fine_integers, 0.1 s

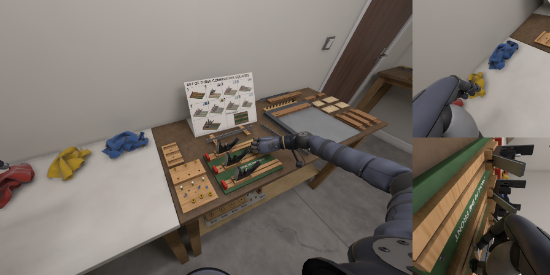R 582 -379 19, 75 16 -65, -16 98 6, 7, tips 15 30 125, 15 62 125, 6 43 74, -10 40 66, -22 39 60. L 371 371 306, 0 0 -100, -100 0 0, 96, tips 15 12 123, 21 -106 124, 4 -106 125, -13 -107 122, -28 -104 102. Base. Camera 131 -20 571, 72 -18 -68, -24 -97 0
58199,-37886,1856,-1592,22723,1500,741,1498,3009,12467,1549,6160,12549,622,4341,7416,-978,4033,6614,-2159,3907,5969,37126,37079,30642,22211,-22201,23,9600,1508,1200,12308,2108,-10566,12423,399,-10620,12530,-1252,-10690,12154,-2812,-10438,10222,0,0,0

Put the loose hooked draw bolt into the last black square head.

57435,-37910,1751,-1745,21902,1306,591,1489,3096,12467,1538,6145,12547,613,4346,7434,-983,4040,6562,-2139,3909,5981,37142,37094,30601,22215,-22199,24,9600,1507,1200,12308,2108,-10566,12423,399,-10619,12530,-1252,-10690,12154,-2813,-10437,10222,-6,0,1
